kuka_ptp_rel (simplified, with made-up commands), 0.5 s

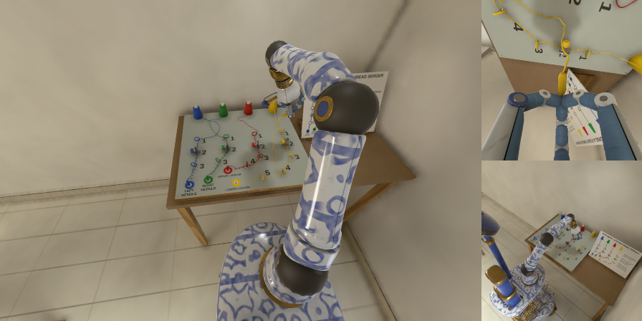R joints 24 30 32 75 -42 78 31, 592 -140 992, 9 -43 -90, 94 -27 22, 0, tips 0 -8 133, 7 4 133, -6 4 132. Torso joints 409. Base. Head -6 51. Camera 15 143 1427, 62 -7 -78, -11 -99 0

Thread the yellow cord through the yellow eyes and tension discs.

PTP_REL {A1 -2.44, A2 2.57, A3 -0.99, A4 0.61, A5 -0.03, A6 -0.78, A7 4.82}
